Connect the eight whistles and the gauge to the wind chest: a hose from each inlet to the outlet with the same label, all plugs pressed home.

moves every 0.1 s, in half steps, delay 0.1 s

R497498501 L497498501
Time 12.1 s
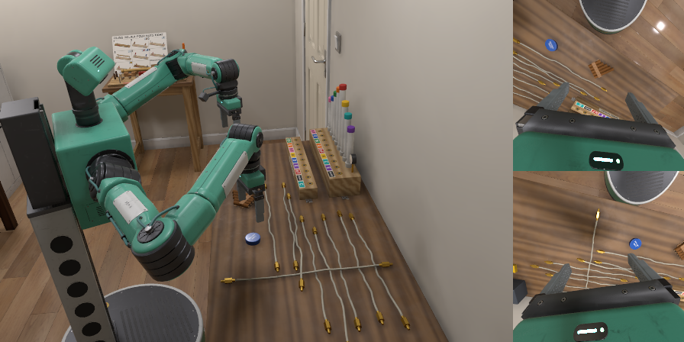C529 R490668498501600500459500591110e448634418 L473655598499600500458500591110e420611674

B503498494
B512493479
B523486460
B530482447
B532480443
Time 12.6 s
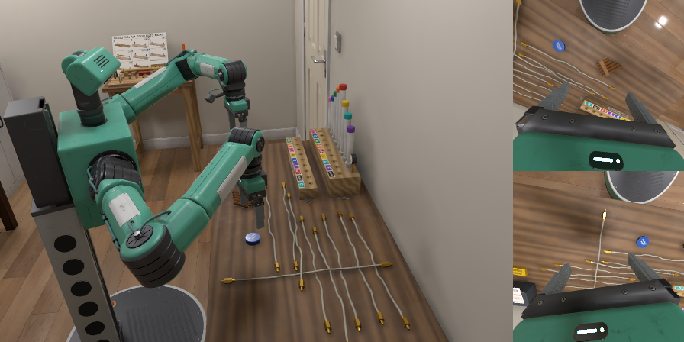C529 R492668488501600500466501594110e445634412 L482654588500600500465500594110e432611669

B528482450
B519488465
B508495485
hold
hold
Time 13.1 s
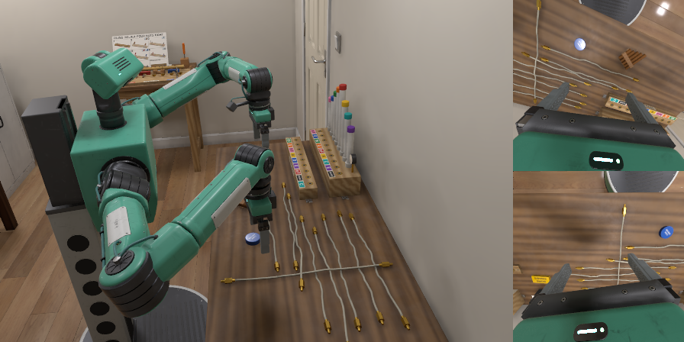C529 R495669468500600500478500598110e437634398 L498655569499600500477500597110e462611655

hold
hold
hold
hold
hold
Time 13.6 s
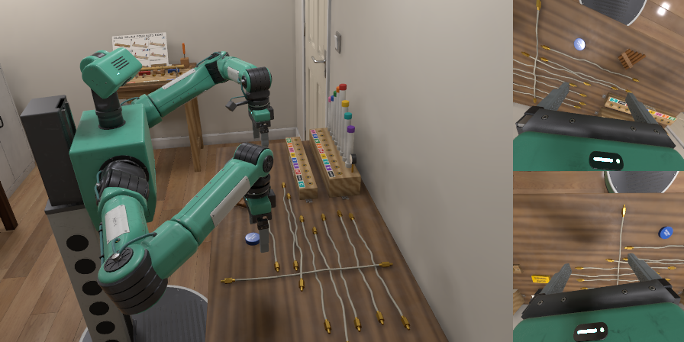C529 R495669468500600500478500598110e437634398 L498655569499600500477500597110e462611654

hold
L496500498
L493502492496498503500
L489504483490496506500e501502498
L485504474485494508500e500500500
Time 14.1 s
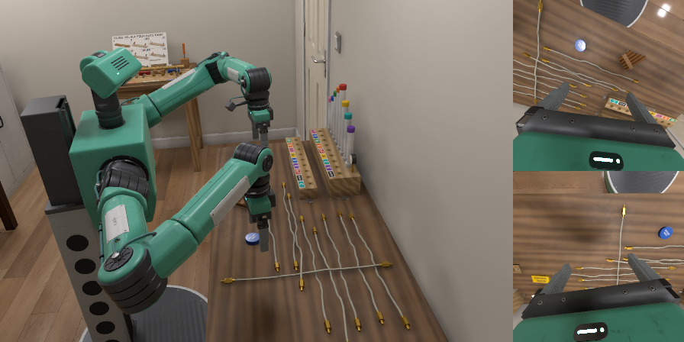C529 R495669469501600500478500598110e437634398 L497655568498600498476501597110e462611654

L481506467481492510500e500500500
R497498501 L475506457477490513500e502504501
L473506449474488515500e500500500
L468502440469484520500e500500500
L467496435465478524500e501504503
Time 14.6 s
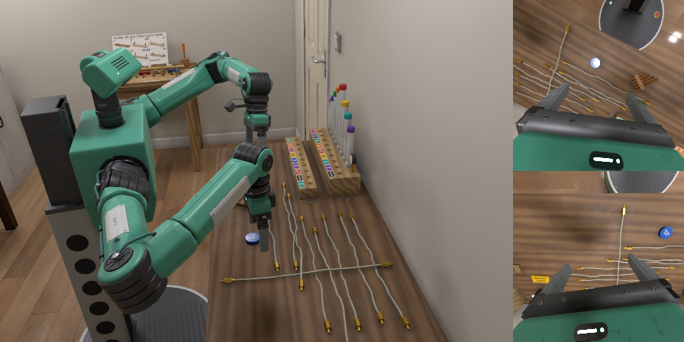C529 R495669469501600500478500598110e437634398 L492657557488597478467517593110e462611654

L465488429461474527500e501506503
L467482426459470530500e501504503
L472474424458464537500e501504503
L482464423458460541500e501504503
L495458425458454546500e501506503
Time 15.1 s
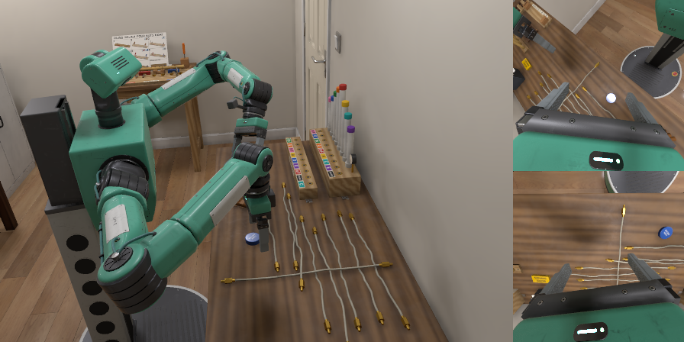C529 R495669469501600500478500598110e437634398 L485653538475577442437532570110e462611655

L508452430458448550500e501506503
L524450438458442554500e500506504
L543450448460436558500e500506504
L562456460463432562500e500506504
L581466475465428563500e500506504
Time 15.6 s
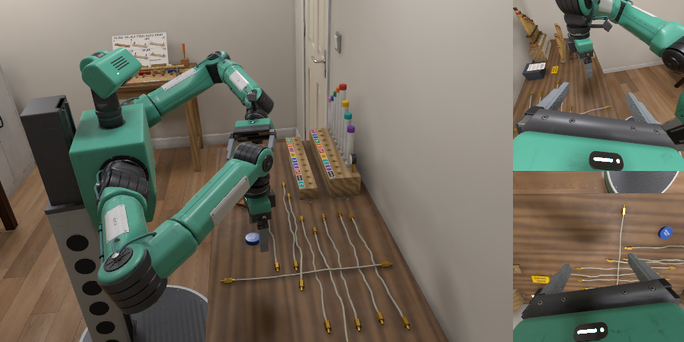C529 R495669469501600500478500598110e437634398 L491641521486540409402509519110e461611656

L598482495467424566500e500506504
L610502515471420568500e500506504
L614524538475418568500
L614546558480416568500
L608566578481414569500e501504503
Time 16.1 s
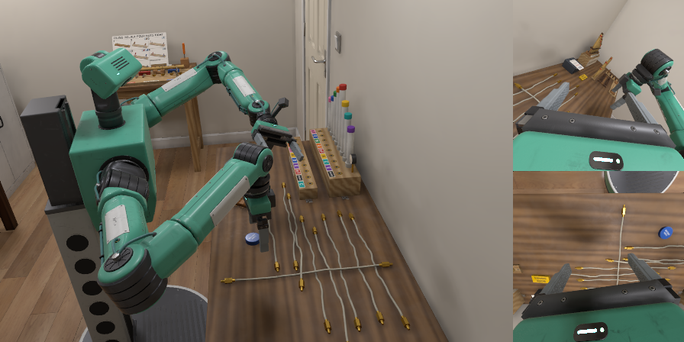C529 R495669469501600500478500598110e437634398 L518642524535521409423450459110e461612657

L592586596487412568500e501506503
L572606613492412566500e501504503
L549616626499412563500e500500500
L526618634505414559500e501498498
L502618641509416557500
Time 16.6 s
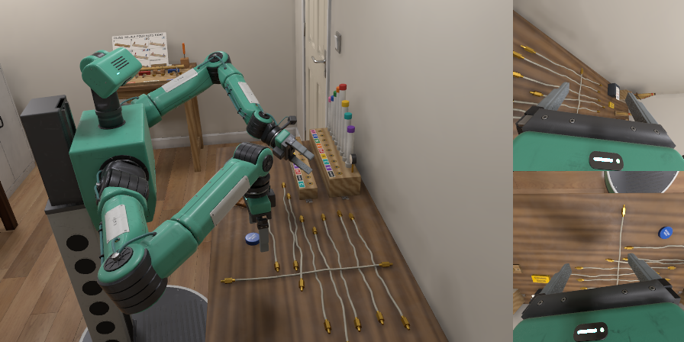C529 R495669469501600500478500598110e437634398 L538667550573548451507424436110e461612658

L481606642516420551500
L467590639523424546500
L458568631528430542500
L450550625530436538500e502482479
L443534617531442535500e501478476
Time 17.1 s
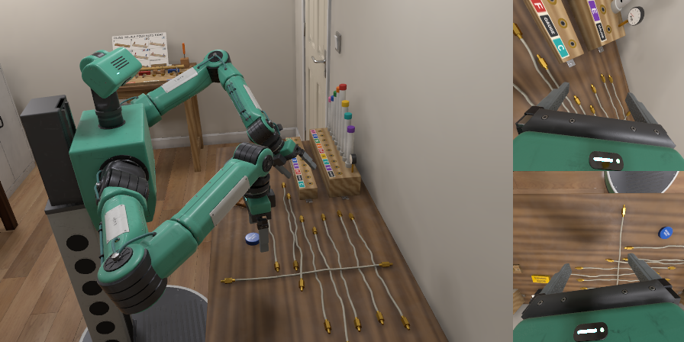C529 R495669469501600500478500598110e437634398 L531691585559580509574451454110e461611657

L440516604532448533500e502480474
L437504589531452530500e503484477
L438494574528458528500e505488478
L442490562525464525500e503486481
L448486552523470521500e502488483
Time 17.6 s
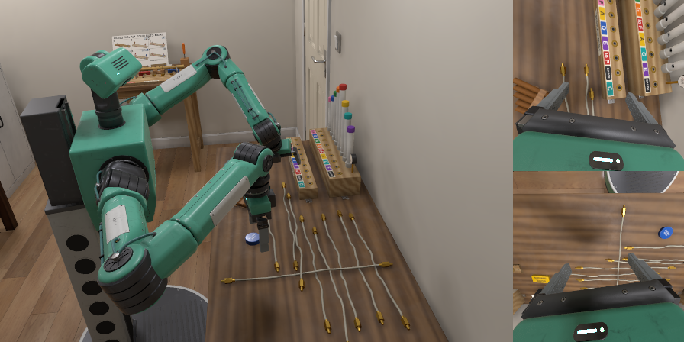C529 R495669469501600500478500598110e437634398 L516694608523584549597484483110e460605653

L453484541519476519500e501490485
L463484530515480515500
L473486522512484511500
L479490514507490508500
L487494507504496505500
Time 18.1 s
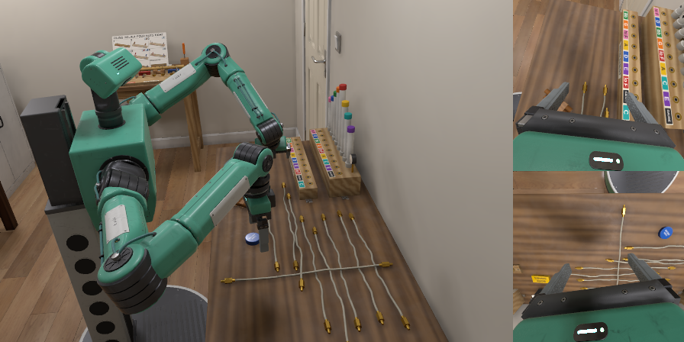C529 R495669469501600500478500598110e437634398 L507691617501577564600499500110e460603650

hold
hold
L499498502
hold
hold
L496498503
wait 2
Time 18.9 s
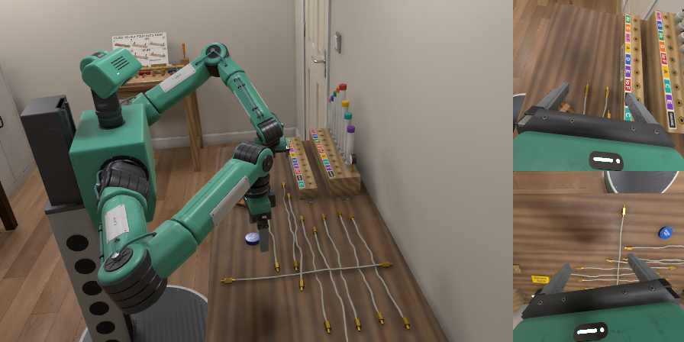C529 R495669469501600500478500598110e437634398 L506691617499576565600500501110e460602650

hold
R498498504
R498498508502502501500
R498500517506502501500
R498500529512504502500
R498500538516506504500
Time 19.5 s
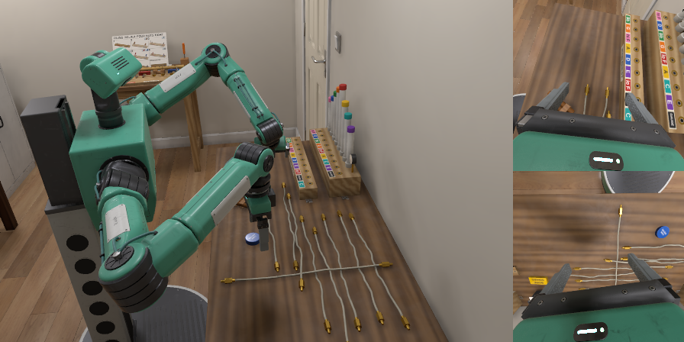C529 R495669471500600503479497598110e438634399 L506691618499576564600500501110e460602650

R499500549520510504500
R498498560524512506500
R497496569528516508500
R497492578530518511500e516476508
R497488587535522514500e517474511
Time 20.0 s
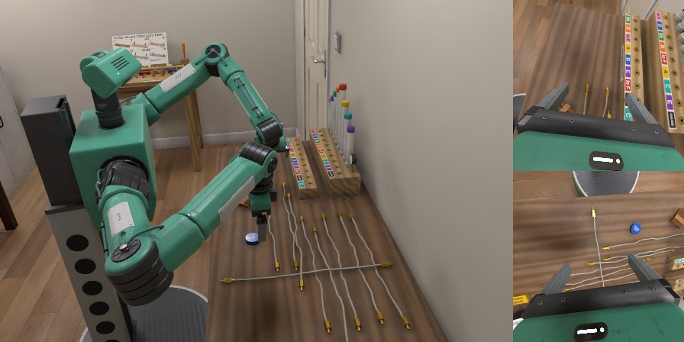C529 R495669485496597524491476597110e440631400 L506691618499576565600500501110e460602650

R499484592538528518500e520478513
R502478598541532522500e524478515
R507470603545536526500e524478515
R512462606545540531500e527478517
R519456605547546536500e530478520
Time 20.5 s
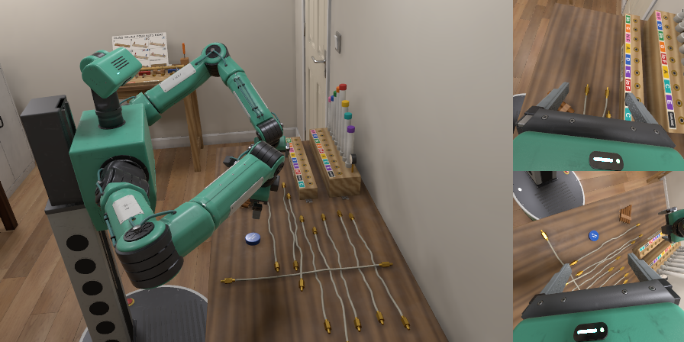C529 R497664510490581558523445581110e446625403 L506691618499576565600500501110e460602650

R529452604546552540500e532480521
R540450596546556545500e533480524
R552450589545558551500e536480526
R569454579545562556500e540484528
R583462569545568560500e542488531
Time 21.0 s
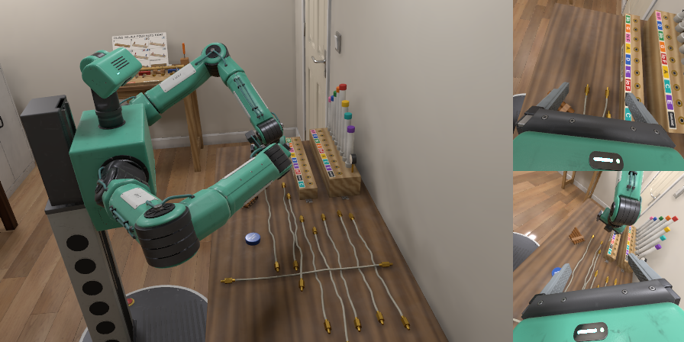C529 R507652535499548588575442532110e454619409 L506691618499576565600500501110e460602650

R594474552542572561500e539488530
R603490536541574564500e541490533
R607508520537576567500
R611528504534578568500
R608546489532582567500
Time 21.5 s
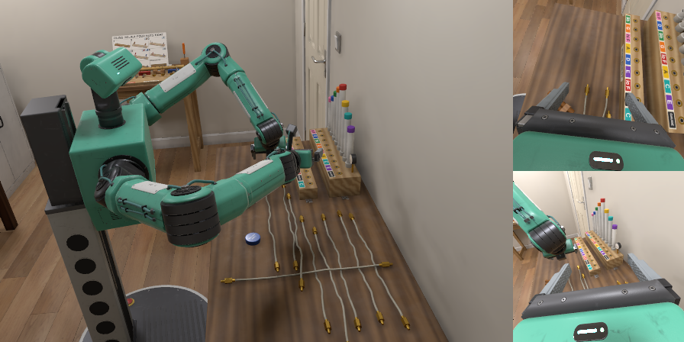C529 R533650545538526589592494462110e464615418 L506690618499576565600500501110e460602650

R597560475530584568500e544496541
R582572464527586569500e544492546
R562574460525586568500e544490550
R539564464523584564500
R518556471519582558500
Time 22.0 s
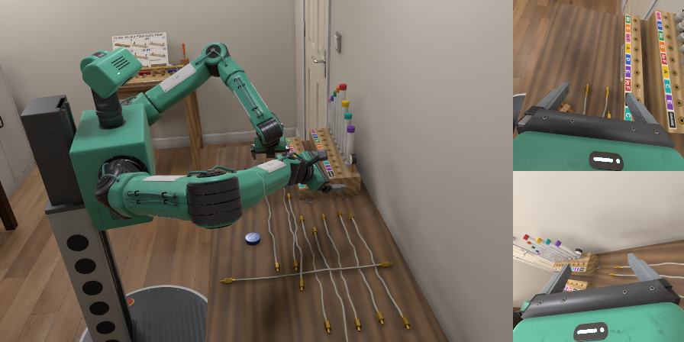C529 R555666537574542553529551419110e474613428 L506691618499576565600500501110e460602650

R496558469514580555500
R477570458506580553500
R458574451499580549500
R440568450492576545500
R428558453489570542500
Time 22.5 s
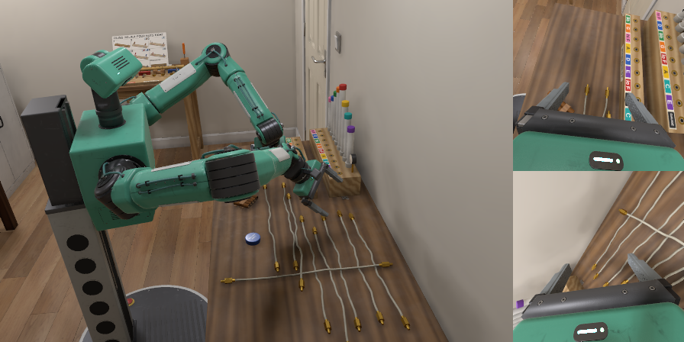C529 R551683527568573505448553433110e483608442 L506691618499576565600500501110e460602650

R419544457484566539500
R414532461480560534500
R414522466475554530500
R416512471475546525500
R420500476474540523500
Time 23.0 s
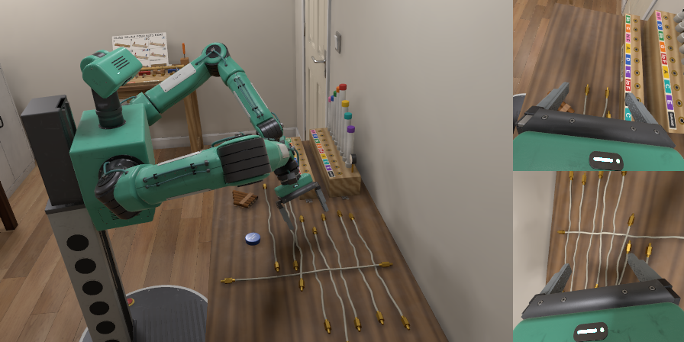C529 R531694517534586463408523468110e489607455 L506691618499576564600500501110e460602649

R427492479475534521500e515506535
R436490484477530517500e515508528
R447488488479524514500
R457486491483518511500
R465488493486514509500 L497498501
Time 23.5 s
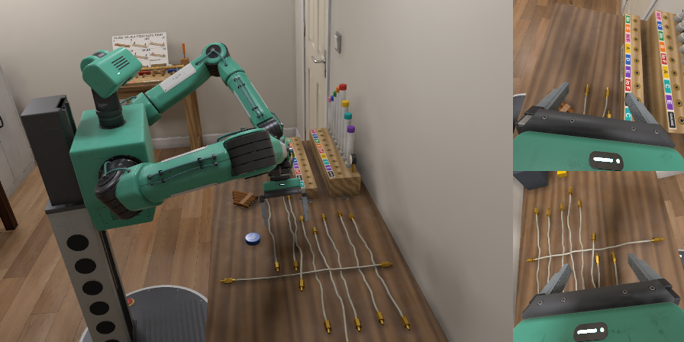C529 R515692512508580441400504492110e492607463 L506690618499576564600500501110e460602650

R475490496490510506500
R485492499494506503500
R494496499
hold
hold
R497498501
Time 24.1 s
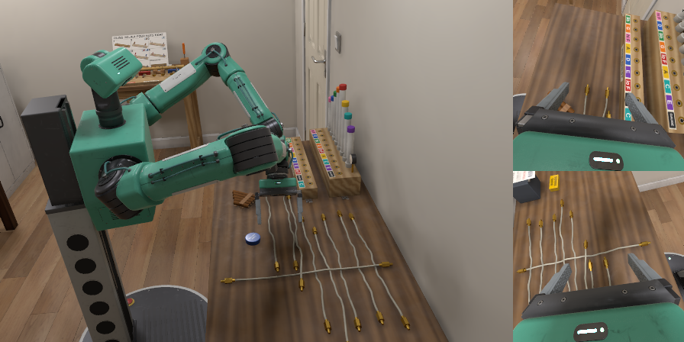C529 R511691511501577436400500499110e493606466 L506690618499576564600500501110e460602650

hold
hold
R497496501
R496496500
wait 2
R497498501
hold
R500510500500500500460 L502510501500500500460
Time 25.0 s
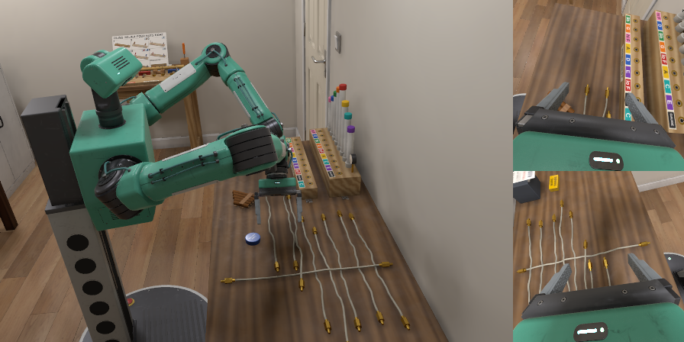C529 R510690511501577436400500499110e493606465 L506690618499576564600500501110e460602650

R504536500498500499460 L511536501500500500460
R512566502497500501460 L522566501500500500460e528544481
R520592501497500501460 L533590502502500501460e536562474
R525596500497500501462 L536594501503500499462e538570470
R525586500 L534586500
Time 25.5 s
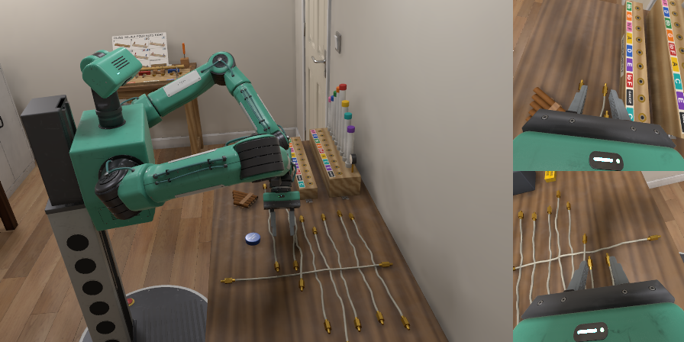C529 R514706511500576435400500499031e497613469 L511705618499576565600501501032e465610646

R526564502 L532566499e524574493
R524550501 L527552501e519570499
R519534503 L520536501e511546497
R508518502 L509516500e506520492
Le503512499
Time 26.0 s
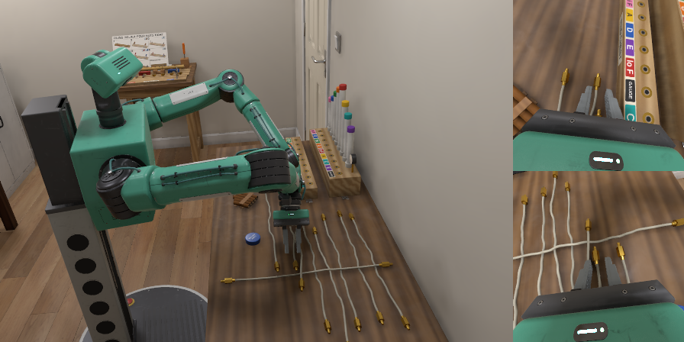C529 R520720512500575434400499499026e501624474 L518720618499576565600500501025e471626643

hold
hold
R501506485494498499497 L497508514
R503514468489498499500 L494518528498498499500
R503518470489498499500 L492526536497498501500
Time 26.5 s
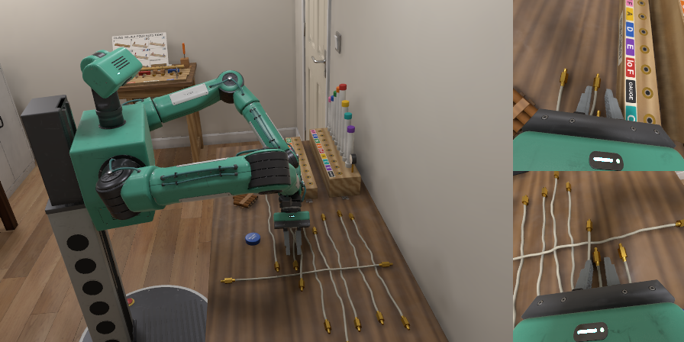C529 R521722509501574432400500498023e501625475 L518722619499576565600500501025e471627644

R500516479492500498500 L493526535497498501500e494524528
R498514492 L494522524e495532527
R496512498e503524495 L496518512e497530519
R496512500e503530490 L497516505e501524507
R495512497e503528490 L497514501
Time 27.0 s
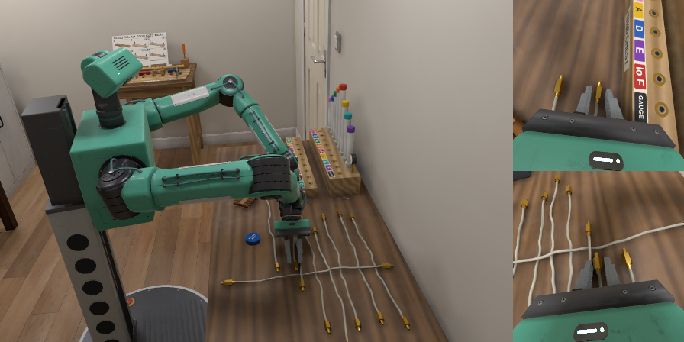C529 R521726506502570429400500498023e502629474 L517728626498577564600500502025e469633651

R496510498e502518496 L500508500
R496508498502500501477e502514501 L500502500500500500474
R496508498
hold
hold
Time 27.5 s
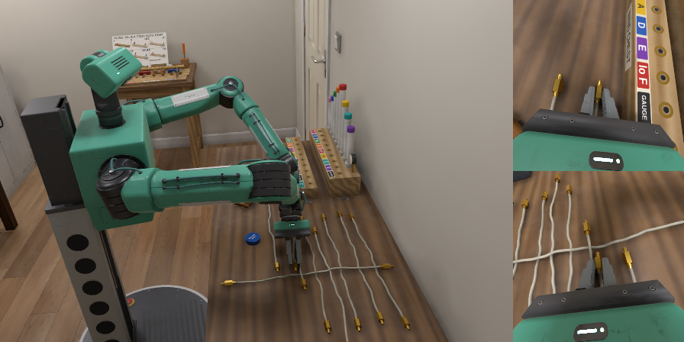C529 R521726506503570429400502498015e502632473 L517729626498577564600500502015e470635651

hold
hold
R495500502510500503500 L499490497491500500500
R494488503520500504500 L498478495482500500500
R494472508534500504500 L498464492474500498500
R496456512542500502500 L497454489467500498500
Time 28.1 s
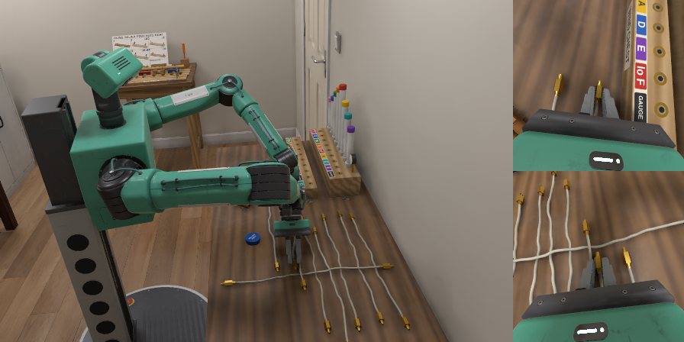C529 R521725506502576435400500498015e501631469 L517727625498582558600500502015e468633654

R497446514547500500500 L498444487460500499500
R497444519550500499500 L499440486456500497500
R497444523550504499500e456488413 L499438486454496496500e456486565
R497446530549508497500e458494426 L498440490455492494500e453490563
R497452544545514492500e467500446 L500442496456486490500e449496566
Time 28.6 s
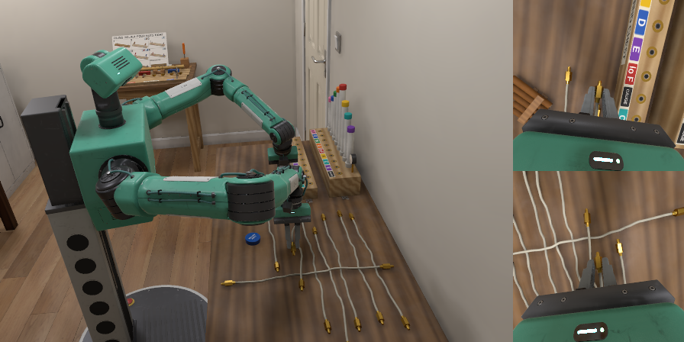C529 R520712511501596473400501499015e491626446 L517713621500597525600499504015e458628670

R496460554541522488500e479504466 L497450501457480486500
R495468565534530486500e494504490 L499460506462472482500
R497474571529534484500e503500504 L501468512467468480500
R495478574527536483500e509498516 L500470513468464479500
R496480572525536482500 L499468515468462479500
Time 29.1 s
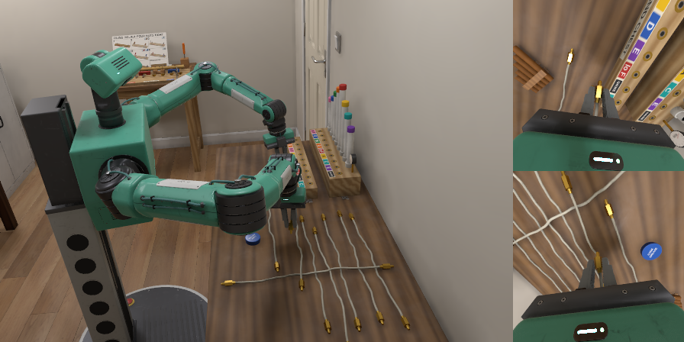C529 R520703526512599504403511524015e486625438 L518702623513599493595489528015e444628687

R495478570525534484500 L501466516467460478500
R496480568525534484500 L502466517467460478500
R497480566525534484500 L501466519465460477500
R498480564525534484500 L501462519466460475500
R499480563524532485500e520496540 L501460519466458475500
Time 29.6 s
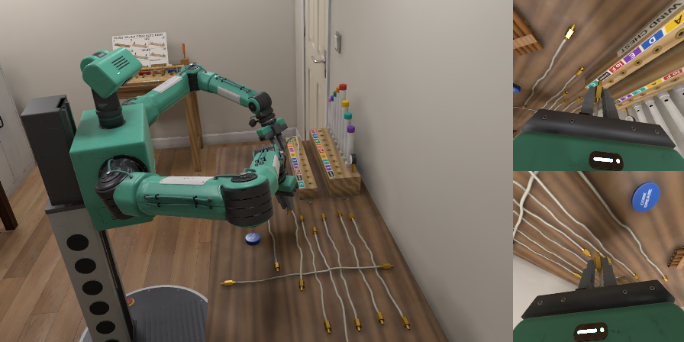C529 R519698544530594519418515555015e490625443 L518693627539588474575485564015e428632700

R497478562524532485500 L503460520465458477500
R497478557522532484500 L510464519465462477500e454518523
R497480557522532484500 L527468512467466478500e472514515
R498482555521530486500 L566482494473482483500e523512492
R500482556521528486500 L607502473481502488500e574516467
